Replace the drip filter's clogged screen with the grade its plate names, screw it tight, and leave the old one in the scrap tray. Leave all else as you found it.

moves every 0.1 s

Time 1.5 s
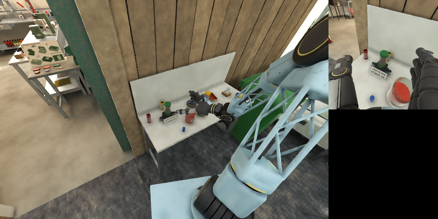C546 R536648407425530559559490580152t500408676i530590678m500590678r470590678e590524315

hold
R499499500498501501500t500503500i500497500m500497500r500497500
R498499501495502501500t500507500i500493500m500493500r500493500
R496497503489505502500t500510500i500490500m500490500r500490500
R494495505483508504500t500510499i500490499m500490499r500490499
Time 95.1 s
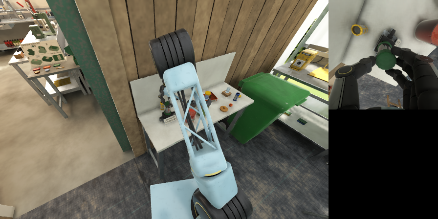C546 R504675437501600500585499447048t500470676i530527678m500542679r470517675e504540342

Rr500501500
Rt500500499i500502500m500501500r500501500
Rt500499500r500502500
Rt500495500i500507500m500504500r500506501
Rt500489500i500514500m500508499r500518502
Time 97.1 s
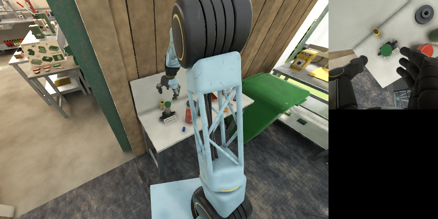C546 R505645432493596528598511486081t500447675i530550678m500552678r470550678e519518317

R501490495508491499500
R499495498504495500500
R500498500
hold
R500500500500500500500
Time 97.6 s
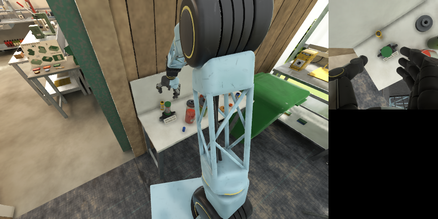C546 R505643431491594533599511493080t500447675i530550678m500551678r470550678e522515312

hold
hold
hold
hold
hold
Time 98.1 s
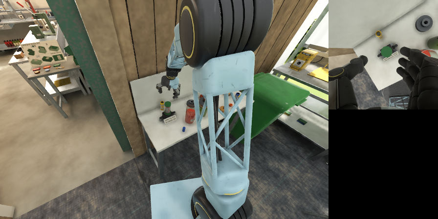C546 R505643431491594533599511493080t500447675i530550678m500551678r470550678e522515312

done
